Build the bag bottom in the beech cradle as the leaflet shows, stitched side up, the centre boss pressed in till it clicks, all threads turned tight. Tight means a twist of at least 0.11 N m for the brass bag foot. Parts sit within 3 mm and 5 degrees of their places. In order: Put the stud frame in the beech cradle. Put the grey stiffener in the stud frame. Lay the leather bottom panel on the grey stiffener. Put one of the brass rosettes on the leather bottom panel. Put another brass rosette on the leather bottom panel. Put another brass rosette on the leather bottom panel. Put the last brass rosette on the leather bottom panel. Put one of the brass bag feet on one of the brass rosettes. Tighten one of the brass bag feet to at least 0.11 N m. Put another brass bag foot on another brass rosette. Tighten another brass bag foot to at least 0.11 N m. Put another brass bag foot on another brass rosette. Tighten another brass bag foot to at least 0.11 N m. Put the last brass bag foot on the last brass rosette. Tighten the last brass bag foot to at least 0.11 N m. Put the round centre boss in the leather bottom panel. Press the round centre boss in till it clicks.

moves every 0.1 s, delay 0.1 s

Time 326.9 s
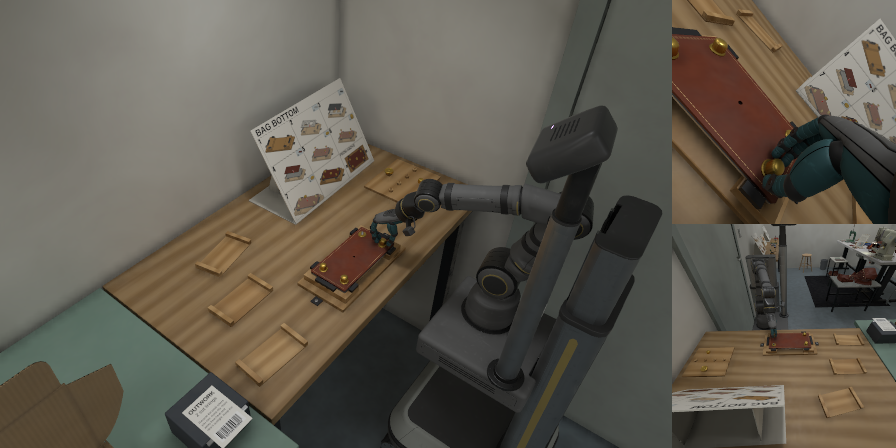C541 R534740509500600499411501547020t513523604i520555606m505555605e630683471

R500501502500429500500
R499500502500428501500
R499500502500428501500
R499500502500429501500
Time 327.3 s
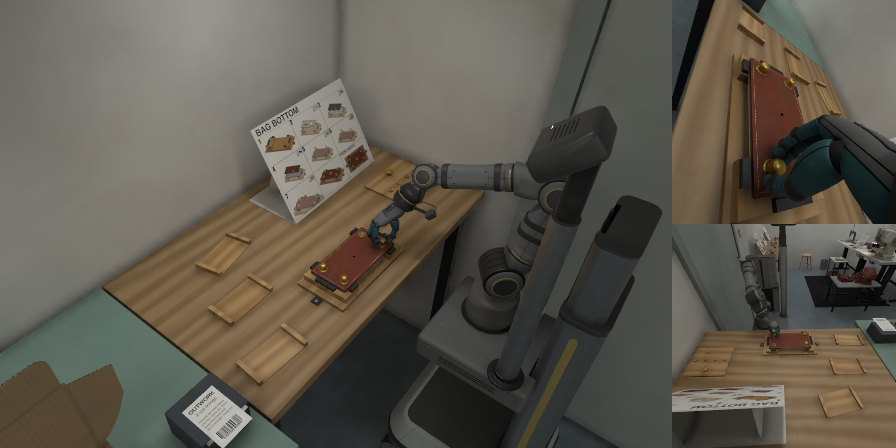C541 R534740509501600499405501469020t513523604i520555606m505555605e627681488

R499500502500429501500
R499499501500429501500
R499499501500428501500
R500500501499428500500
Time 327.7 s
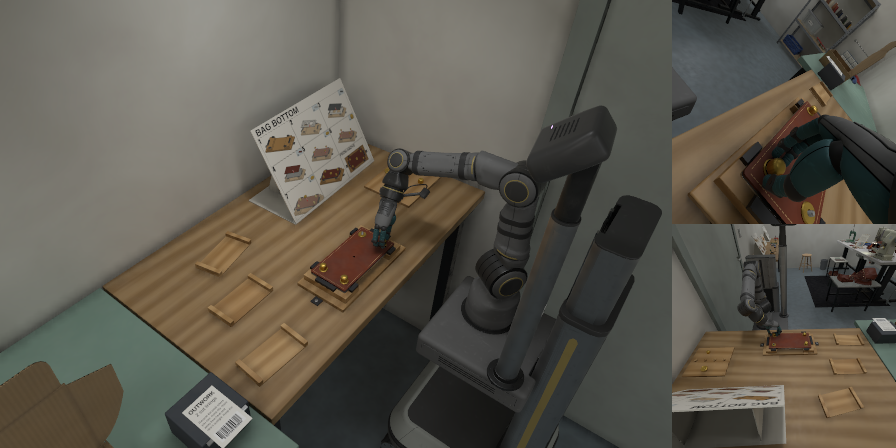C541 R534740510500600500456501410020t513523604i520555606m505555605e604678490

R500501501499434499500
R501501501499454498500
R501501501499475499500
R501500501
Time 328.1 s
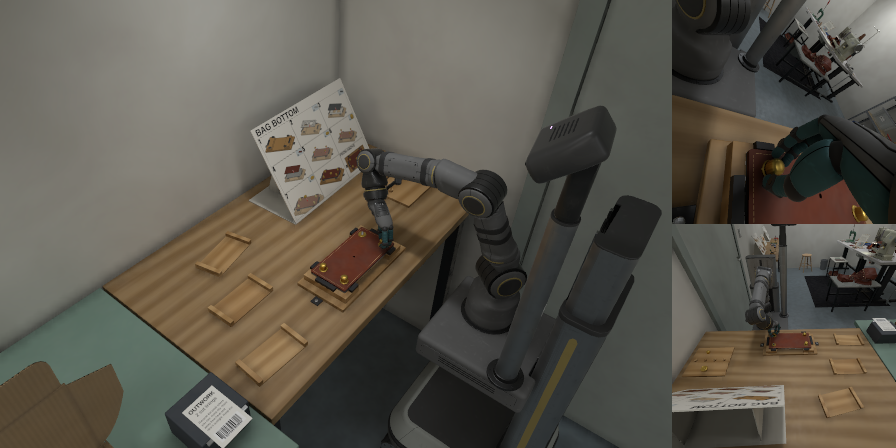C541 R534740510499600500523501403020t513523604i520555606m505555605e584682485

hold
hold
Ri500498500
R500500501500501500500t500505500i500493500m500495500
